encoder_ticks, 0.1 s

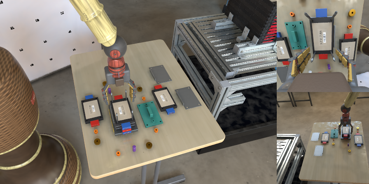R joints 7 25 43 87 0 25 79, 565 -66 780, 0 0 -100, -100 -6 0, 98. Torso joints 238. Camera 512 -713 1538, 14 66 -74, 98 -20 1
2129,2336,2533,3034,2048,2331,2949,98,238

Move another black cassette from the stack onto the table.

2130,2342,2537,3032,2048,2320,2948,98,238
